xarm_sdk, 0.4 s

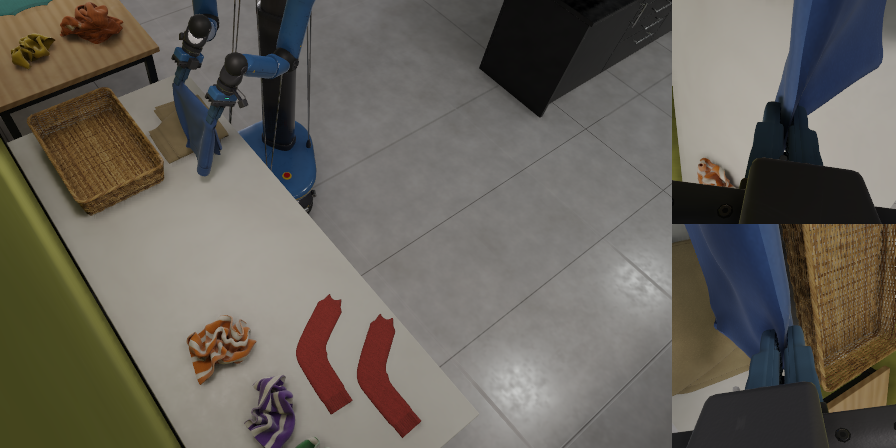R 462 -111 1107, 44 -25 -87, 75 -43 50, 7. L 574 86 1107, 43 -26 -86, -75 44 -50, 8. Base. Camera 1723 908 2554, -54 -15 -83, -38 92 8
right.set_servo_cartesian([461.8, -111.2, 1106.7, 149.9, -0.2, 60.1])
right.set_gripper_position(67)
left.set_servo_cartesian([574.4, 85.8, 1106.5, -149.8, -0.2, -120.3])
left.set_gripper_position(68)
base.move(0.0, 0.0, 0.0)

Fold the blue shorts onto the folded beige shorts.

right.set_servo_cartesian([462.6, -110.6, 1106.7, 149.8, -0.1, 60.1])
right.set_gripper_position(44)
left.set_servo_cartesian([575.3, 86.5, 1106.5, -149.7, -0.2, -120.3])
left.set_gripper_position(43)
base.move(-47.3, -38.9, 0.0)
